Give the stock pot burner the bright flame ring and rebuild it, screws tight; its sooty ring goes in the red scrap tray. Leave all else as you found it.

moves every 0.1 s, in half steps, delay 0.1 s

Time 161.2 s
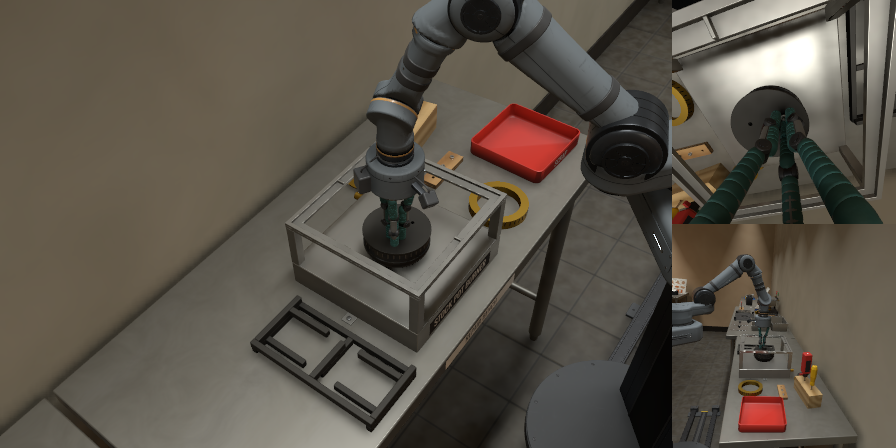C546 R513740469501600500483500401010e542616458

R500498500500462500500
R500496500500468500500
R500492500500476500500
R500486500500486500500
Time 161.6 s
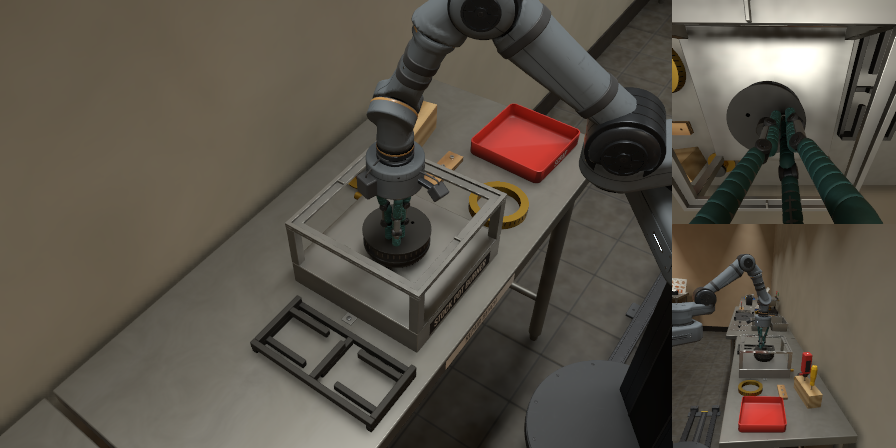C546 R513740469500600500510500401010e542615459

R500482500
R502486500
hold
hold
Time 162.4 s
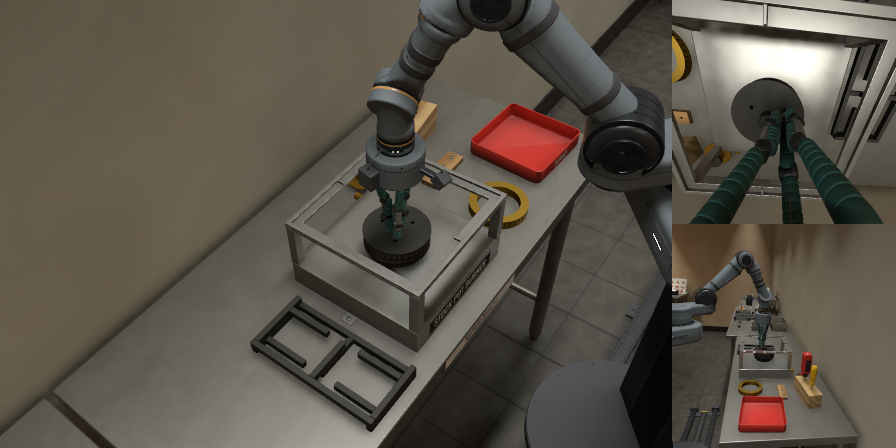C546 R513733469500600500516500401010e545612459

R535440573500506500500
R544454599500508500500
R551472612500510498500
R554484618500512498500
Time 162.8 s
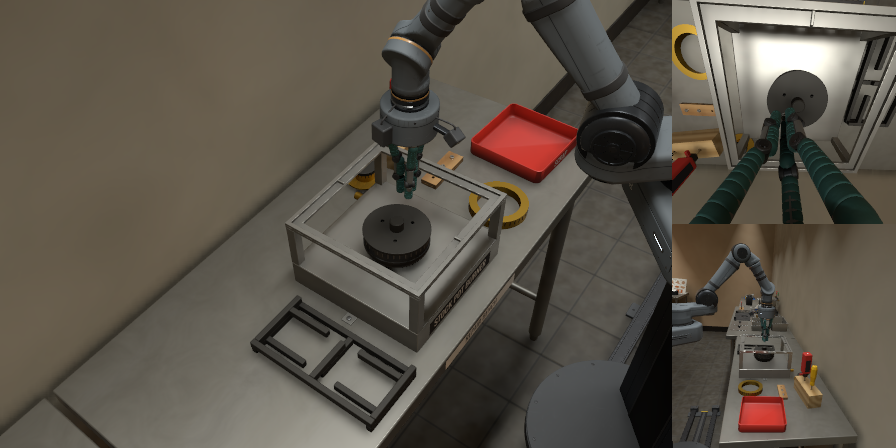C546 R521722485500600500512500401010e555605465

R554492620500512498500
R554494620502514500500
R554500618502514500500
R550516617502514500500
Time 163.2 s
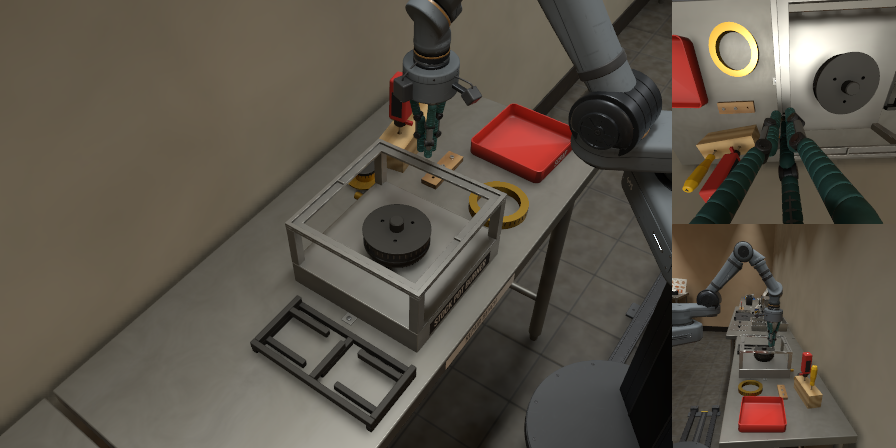C546 R533720511500600499502499400010e562604481

R545536611502514500500
R532566598502514500500
R520592578502512500500e483566579
R504612552502510500500e472582565
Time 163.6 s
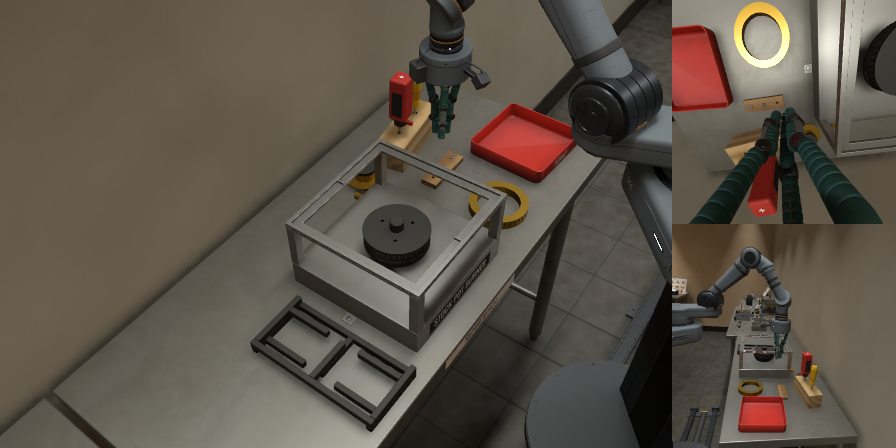C546 R541731533501600499491499400010e565610500

R492618530502508502500
R487610515502508502500
R487594509
R490566502502502502500
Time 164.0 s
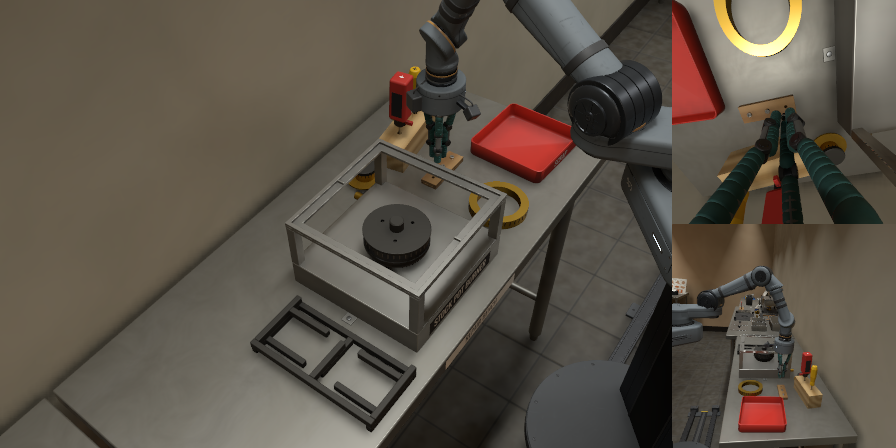C546 R540755539501600499485499401010e559629513

R494538499
R496518499
R500510498
hold
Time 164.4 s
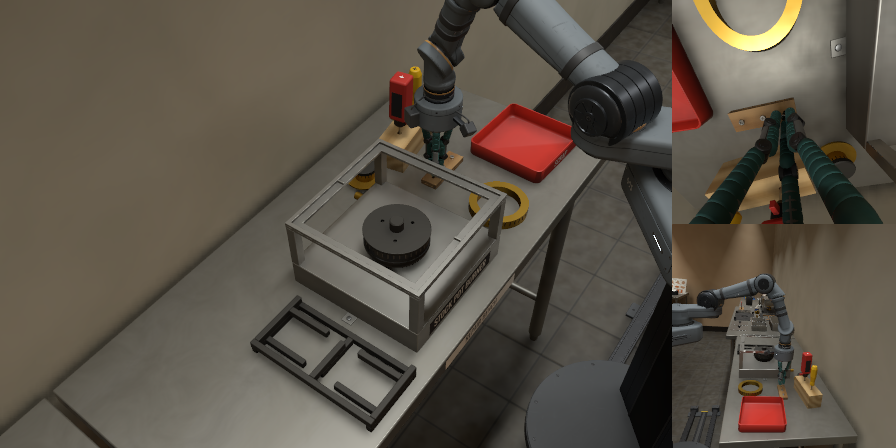C546 R539762540500600500485500401010e556637516

hold
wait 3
R496504501
R494506501
R496508501
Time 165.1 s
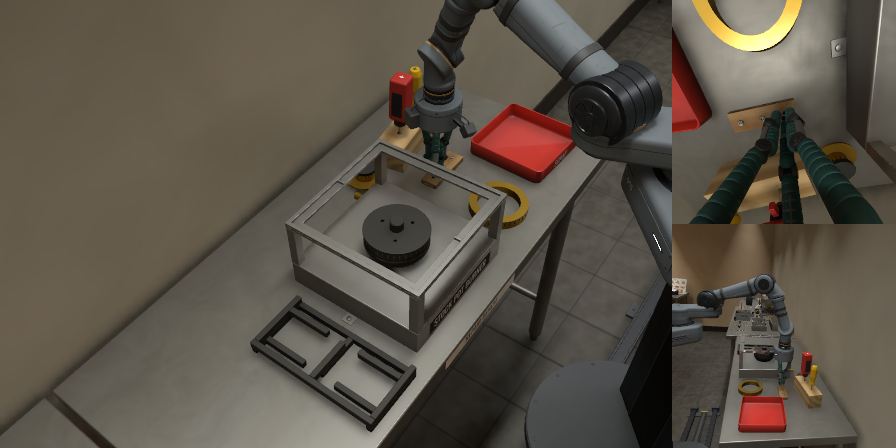C546 R539763540500600500485500401010e556637516

R500508500
R500510500
R500510500
R498510500
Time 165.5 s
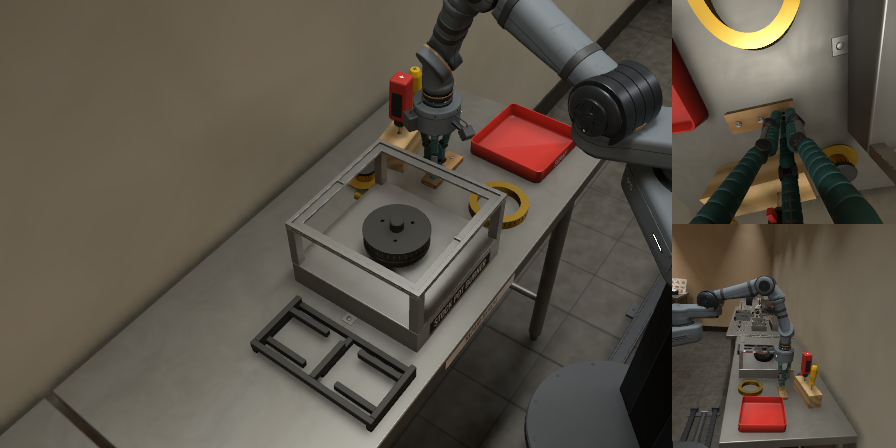C546 R539765540500600500485500401010e555639517

R500510500
R500508500
hold
hold
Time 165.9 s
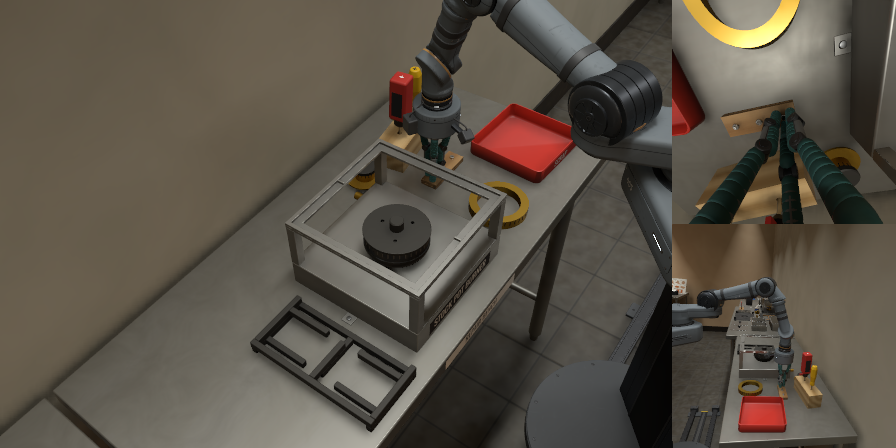C546 R539767540500600500485500401010e555641517

R500500500500500502510
R500500500500500500508
hold
R500500500
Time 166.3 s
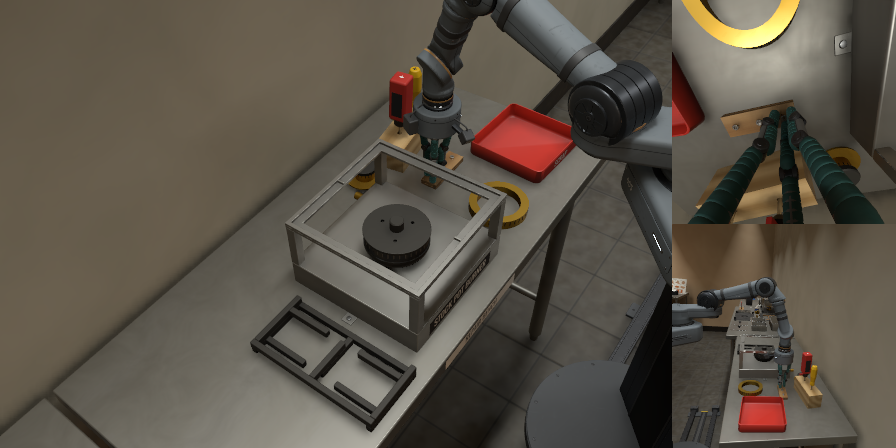C546 R539767540500600500485500401017e555641517

R502496500
R504476497500498500500
R505448495500494500532
R511414492500486500500
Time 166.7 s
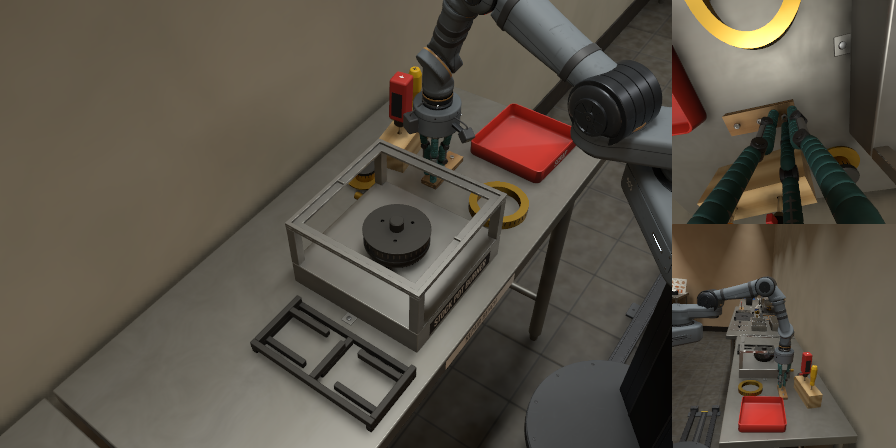C546 R539765540500600500485500401018e555639517

R513388485500478500500
R509376474500468500500
R500378459500460498500
R485394436500456498500
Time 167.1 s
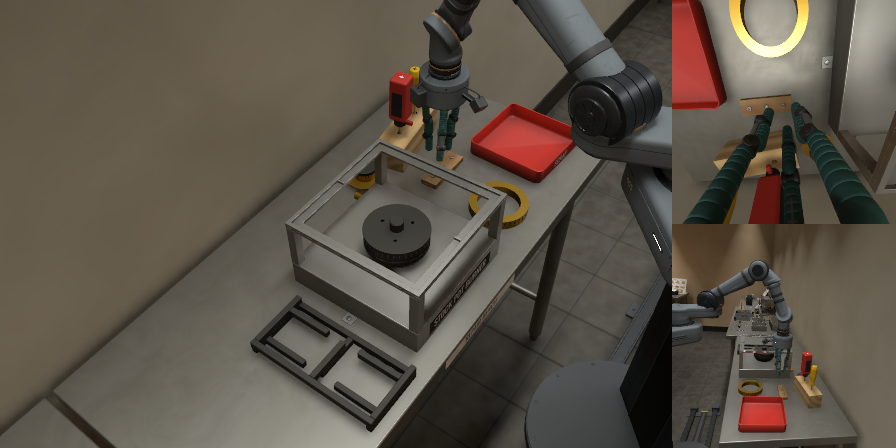C546 R541743536499600501501501400037e561620508

R470414412498452498500
R456442392498450498500
R446468382500450498500
R439488380500450498500
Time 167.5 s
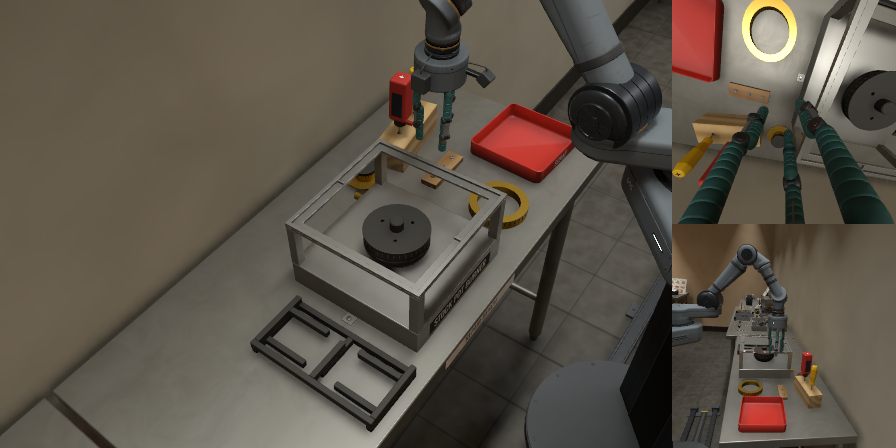C546 R536724519499600500535501406050e564606490

R439498380500452498500
R440506381498456498500
R442516385498462500500
R450534404498470500500
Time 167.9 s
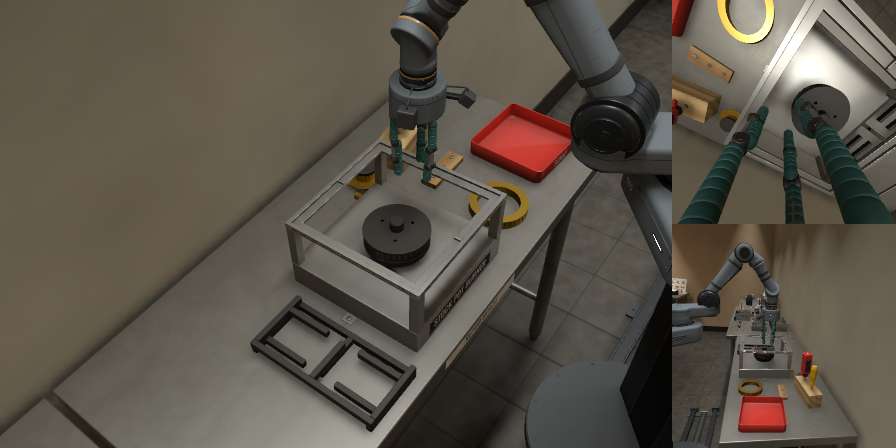C546 R523723494500600501565500424050e557605474

R463546426498478500500
R477542458498486500500
R491530484
R497518496498498502500
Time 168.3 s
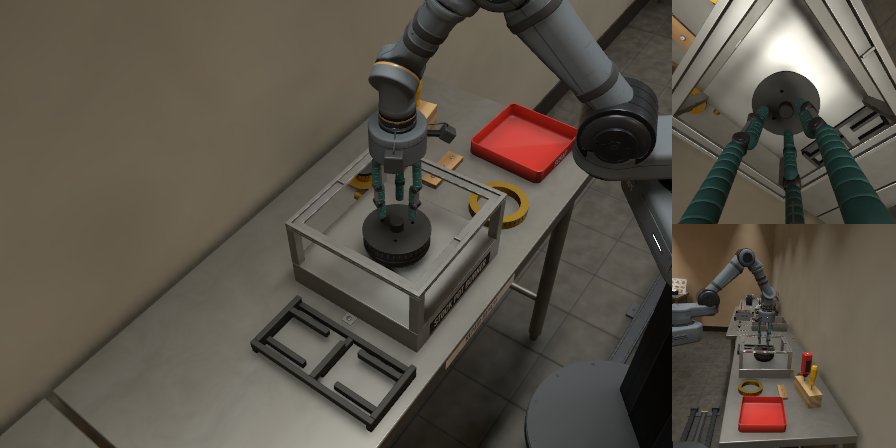C546 R515731478501600500578500437050e548610465

R500512500
hold
hold
hold
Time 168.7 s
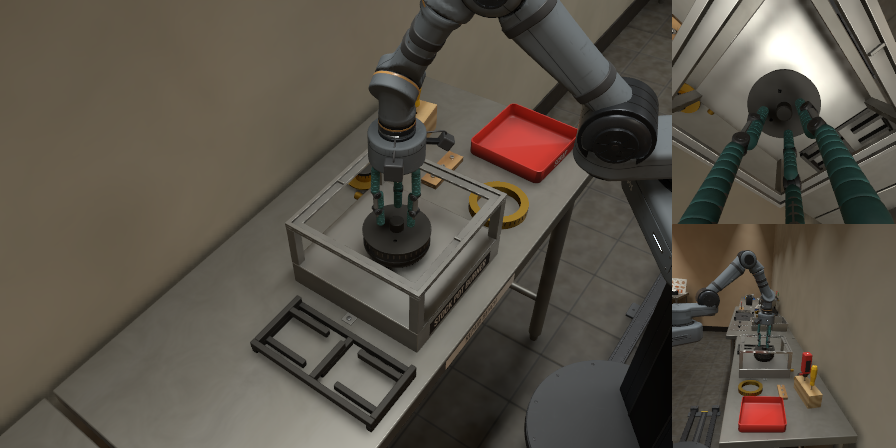C546 R514734477500600500578500438050e546611466

hold
hold
R500514500
R502526500502500500500
R502532500
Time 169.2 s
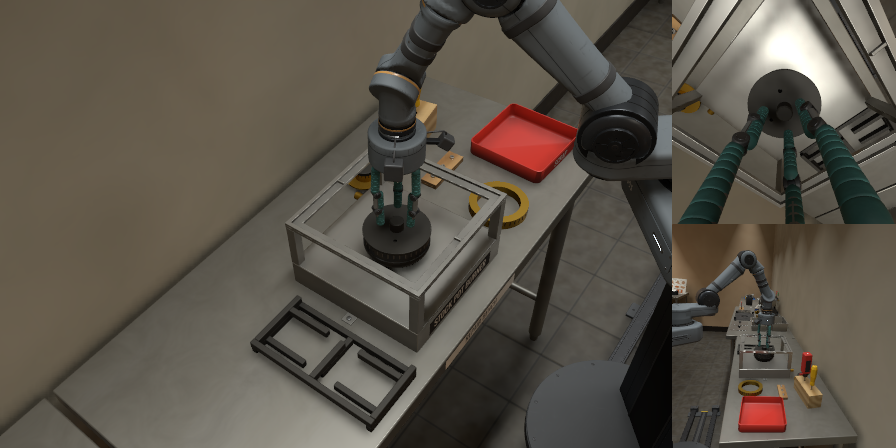C546 R514735477500600500578500438050e546612466

R500528500
R500518500
hold
hold
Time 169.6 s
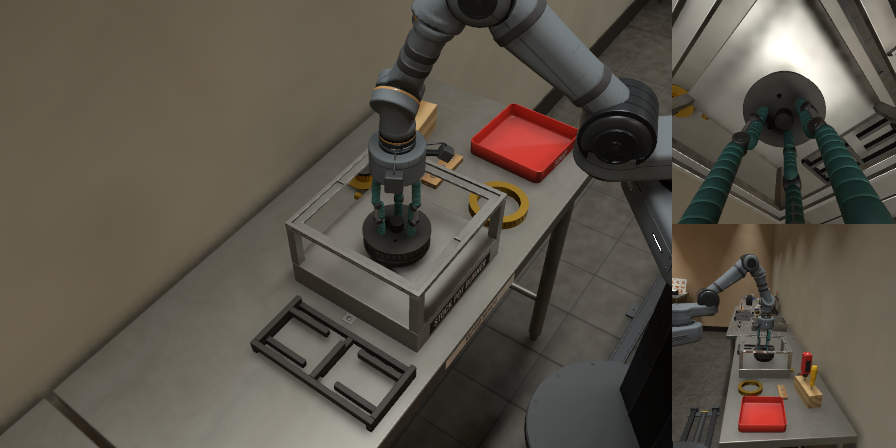C546 R514740477500600501578500438050e542615467

R500500500500500500465
hold
hold
hold
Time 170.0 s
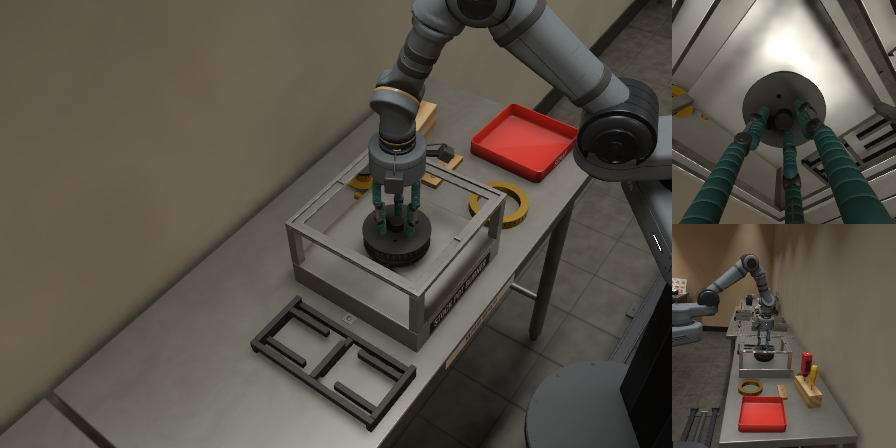C546 R515740477500600500578500438042e542615467

hold
hold
hold
hold
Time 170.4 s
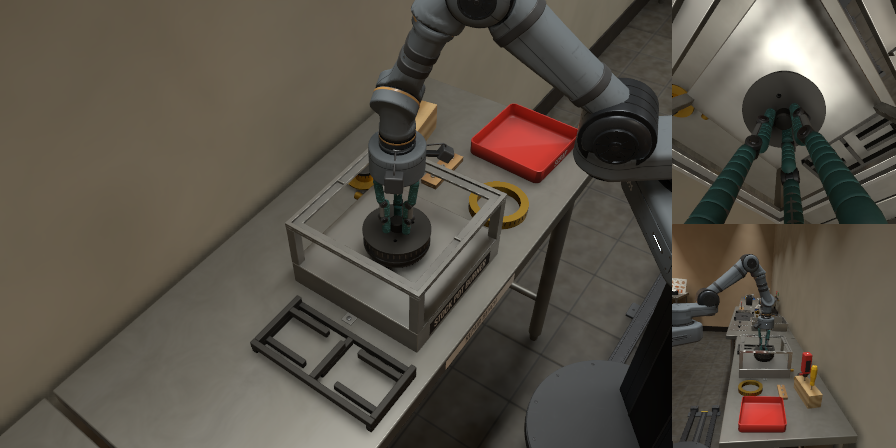C546 R514741477500600501578500438027e542615467

hold
hold
R500476500
R497450495
R485420476
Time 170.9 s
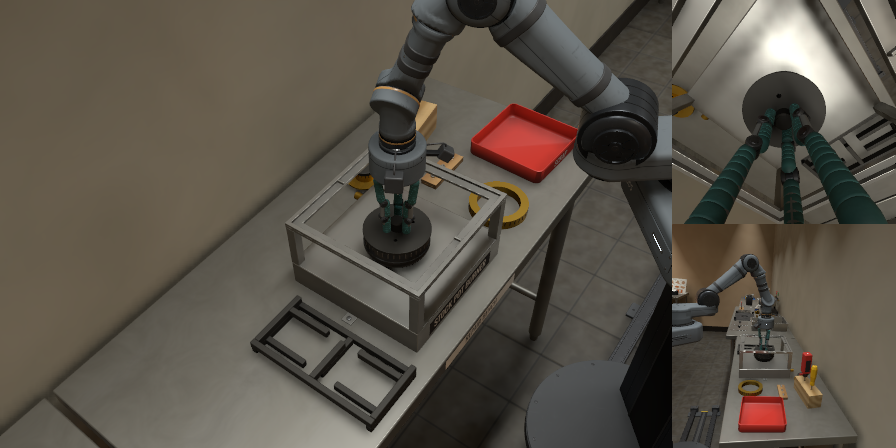C546 R515739477500600500578500438027e543615466

R474402452
R456410423
R444434403
R437456390
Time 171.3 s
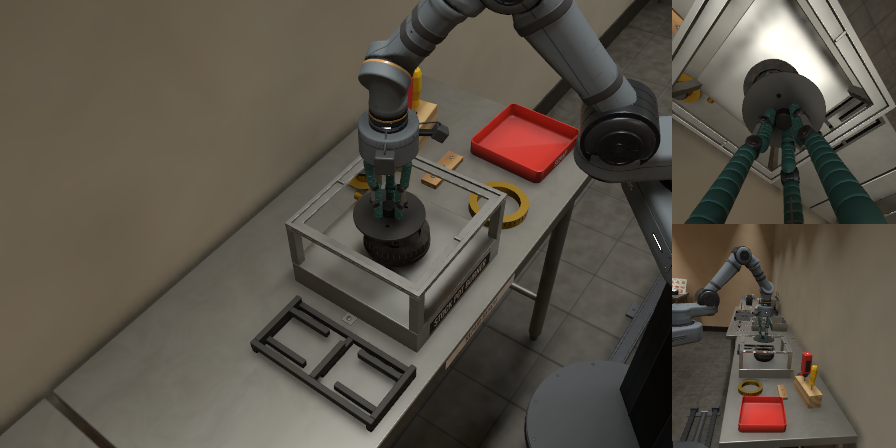C546 R509722468500600500578500438027e550607458

R435470389498500502500
R435478387
R435488389
R436512392
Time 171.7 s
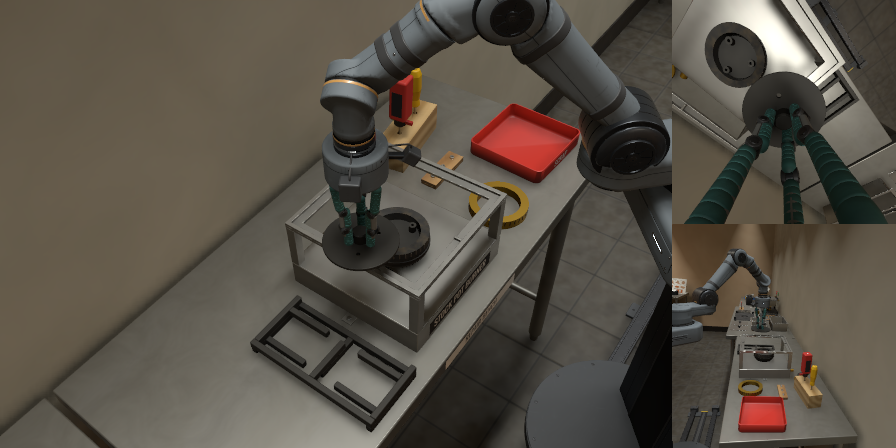C546 R495715445501600501578500437027e545610444

R440542402
R455576425
R470604451
R484620479
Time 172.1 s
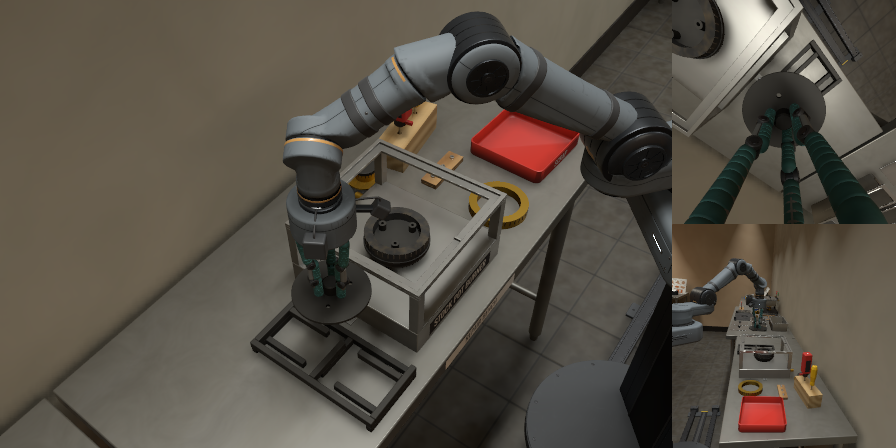C546 R483724424501600501578500438027e535623431

R493622495
R498610502
R501592504
R501562504
